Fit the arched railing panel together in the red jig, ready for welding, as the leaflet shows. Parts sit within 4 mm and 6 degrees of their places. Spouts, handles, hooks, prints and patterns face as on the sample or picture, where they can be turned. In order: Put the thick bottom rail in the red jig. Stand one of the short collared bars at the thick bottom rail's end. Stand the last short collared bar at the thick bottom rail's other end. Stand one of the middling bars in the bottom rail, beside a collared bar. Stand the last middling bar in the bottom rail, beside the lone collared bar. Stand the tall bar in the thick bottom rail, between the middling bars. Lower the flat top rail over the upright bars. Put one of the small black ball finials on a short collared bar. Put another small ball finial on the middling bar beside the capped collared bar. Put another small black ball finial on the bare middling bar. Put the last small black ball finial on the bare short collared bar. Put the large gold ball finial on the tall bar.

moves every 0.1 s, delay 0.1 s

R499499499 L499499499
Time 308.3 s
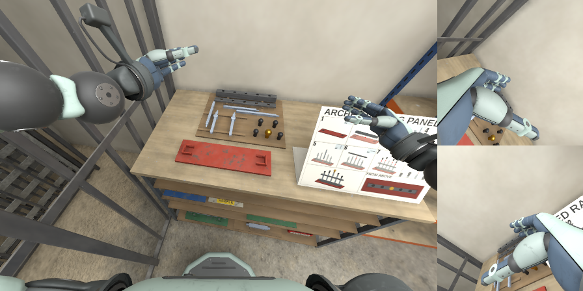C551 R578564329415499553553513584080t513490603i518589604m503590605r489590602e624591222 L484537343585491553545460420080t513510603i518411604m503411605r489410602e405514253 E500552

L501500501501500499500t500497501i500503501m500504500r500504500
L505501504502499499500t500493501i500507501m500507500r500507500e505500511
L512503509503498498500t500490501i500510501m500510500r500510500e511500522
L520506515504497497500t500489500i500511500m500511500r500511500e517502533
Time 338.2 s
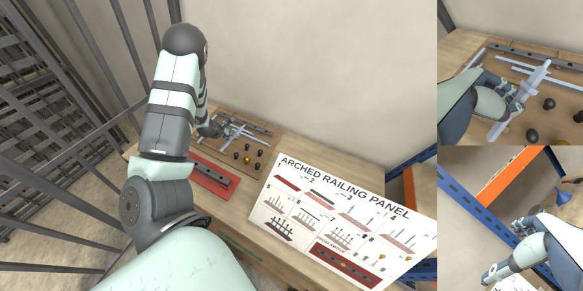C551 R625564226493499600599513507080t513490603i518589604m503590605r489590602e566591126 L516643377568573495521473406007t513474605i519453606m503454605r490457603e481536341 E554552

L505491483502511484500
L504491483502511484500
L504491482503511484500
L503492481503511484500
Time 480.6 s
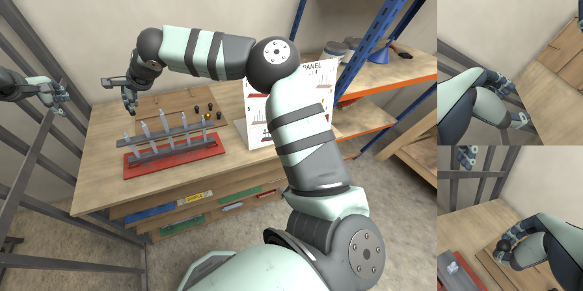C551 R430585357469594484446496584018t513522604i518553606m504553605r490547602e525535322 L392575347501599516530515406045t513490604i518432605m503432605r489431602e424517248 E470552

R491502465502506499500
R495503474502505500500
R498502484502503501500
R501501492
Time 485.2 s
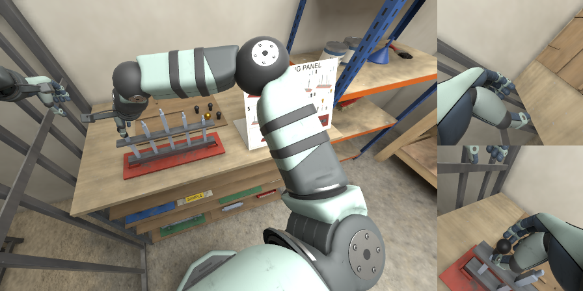C551 R427593343468594489455495589034t513515604i518562606m504561605r490556602e519534319 L392575347501599516530515406045t513490604i518432605m503432605r489431602e424518248 E470552

R503485501r500506500
R504485506501502500500
R505486514502504500500t500501500i500499500r500501500
R506492523502506500500
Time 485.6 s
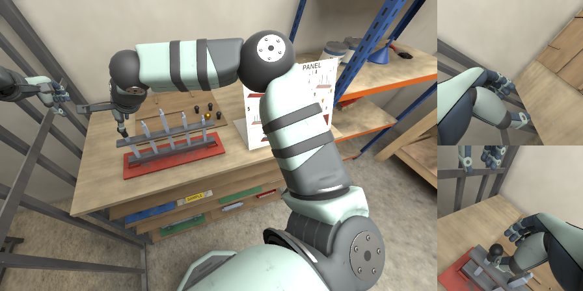C551 R427588344468594490456494590039t513513604i518565606m504565605r490565602e520531318 L392575347501599516530515406045t513490604i518432605m503432605r489431602e424518248 E470552

R508498532502508499500
R510503539503509499500
R512507543504511500500
R515509543505512501500
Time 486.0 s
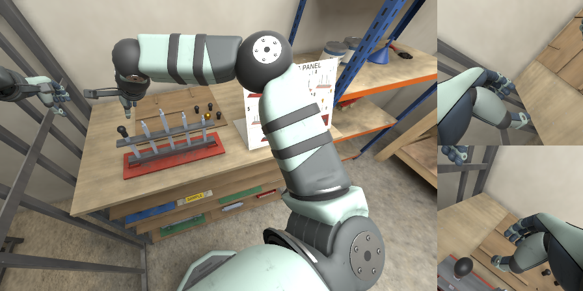C551 R431587358468595497466492594037t513514604i518564606m504565605r490565602e519532318 L392575347501599516530515406045t513490604i518432605m503432605r489431602e424518248 E470552

R519510542505511502500
R523512539504511503500e507516513
R526514536504511504500
R530517533503510505500
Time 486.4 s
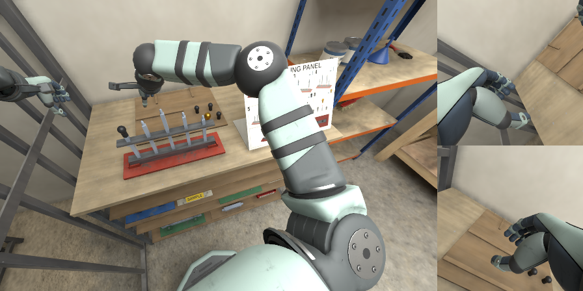C551 R438592378466594509484485597037t513514604i518564606m504565605r490565602e520537322 L392575347501599516530515406045t513490604i518432605m503432605r489431602e424517248 E470552

R533519530502508506500
R535519526502506506500
R537520524501505506500
R538521523499504507500
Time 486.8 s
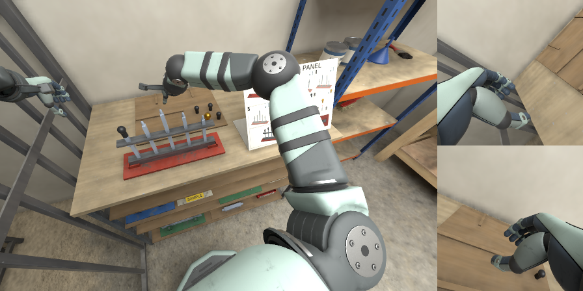C551 R452600392460590517497481598037t513514604i518564606m504565605r490565602e531543328 L392575347501599516530515406045t513490604i518432605m503432605r489431602e424517248 E470552

R537522523498502506500
R535522526497501505500
R532521528497501505500
R527517527497500504500
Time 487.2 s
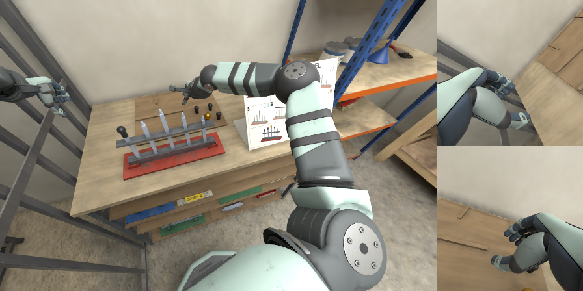C551 R468610403453587516503484599037t513514604i518564606m504565605r490565602e544550332 L392575347501599516530515406045t513490604i518432605m503432605r489431602e423517248 E470552

R522514523497499502500
R514510517498500502500
R509506510499500501500
R504501504
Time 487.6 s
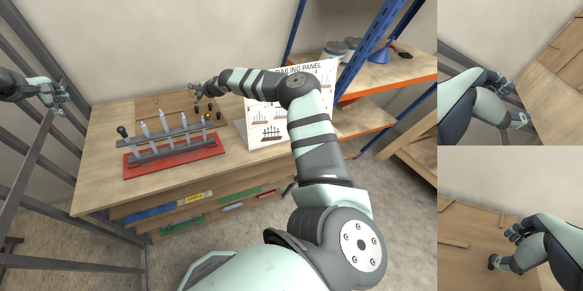C551 R478617413449585512504489599037t513514604i518564606m504565605r490565602e547556333 L392575347501599515530515406045t513490604i518432605m503432605r489431602e423517248 E470552

R501499500
R499499498500500500500
hold
hold
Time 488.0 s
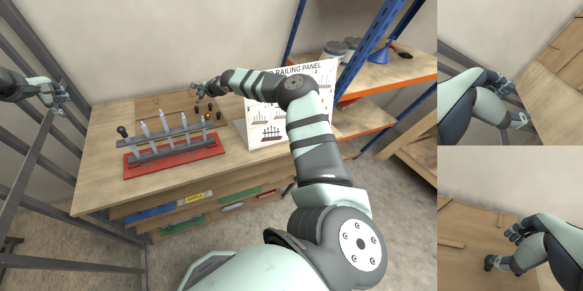C551 R479618415449585511503489599037t513514604i518564606m504565605r490565602e547557334 L392575347501599516530515406045t513490604i518432605m503432605r489431602e423517248 E470552

R499503498
R498507499
R497513499
R496518499
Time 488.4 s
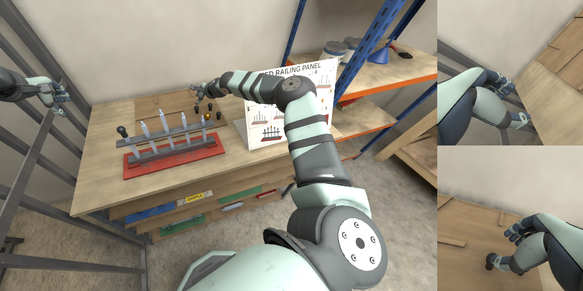C551 R478620415449585511503489599037t513514604i518564606m504565605r490565602e546558334 L392575347501599516530515406045t513490604i518432605m503432605r489431602e423517248 E470552

R496521499499500500500e490518503
R495520499e489519503
R496516499
R497511499t500501500i500497500m500498500r500498500
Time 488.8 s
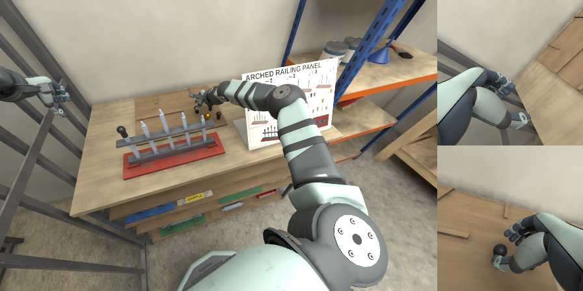C551 R476630415449585510503490599037t513514604i518564606m504565605r490565602e543564335 L392575347501599515530515406045t513490604i518432605m503432605r489431602e423517248 E470552

R499507498t500505500i500493499m500495500r500495500
R500503498
Ri500494500m500495500r500495500
Rt500504500i500496500m500495500r500495500
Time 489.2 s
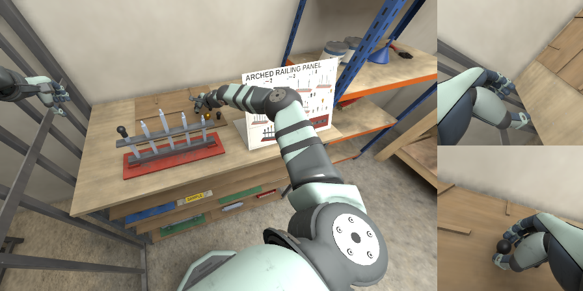C551 R475633415449585510503490599028t513518604i518558605m504560605r490561602e542567335 L392575347501599516530515406045t513490604i518432605m503432605r489431602e423517248 E470552

Ri500496500m500495500r500495500
Rt500504500i500495500m500495500r500495500
Rt500504500i500499500m500495500r500495500
Rt500499500m500495500r500495500
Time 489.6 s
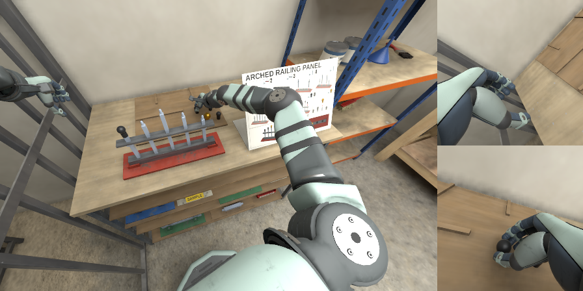C551 R475633415449585510503490599021t513521605i518555606m504555606r490555602e542567335 L392575347501599515530515406045t513490604i518432605m503432605r489431602e423517248 E470552

Rt500502499i500497499m500499499r500494500
Rt500508498i499494498m500499498
Rt500512497i499492498m500498498
Ri499494498
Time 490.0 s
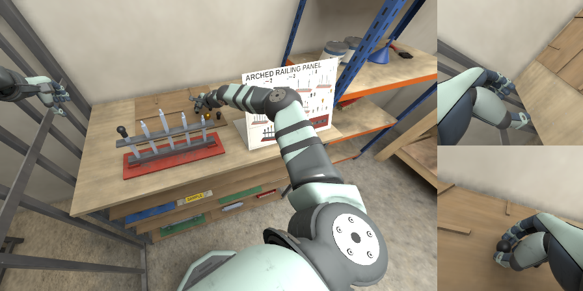C551 R475633415449585510503490599020t513521604i518554605m504554605r490549602e542567335 L392575347501599515530515406045t513490604i518432605m503432605r489431602e423517248 E470552

Rt501510498
R500499499i500493498
R500498499m500497499
R500495498t501511497
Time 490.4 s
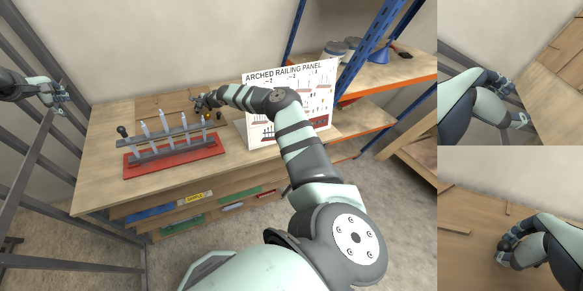C551 R475633415449585510503490599019t513522604i518554605m504554605r490548602e542567335 L392575347501599515530515406045t513490604i518432605m503432605r489431602e423517248 E470552

R500490497
R499484497
R496479493500499500500t501511497i499492498m500496499
R492475487500497499500t501512497
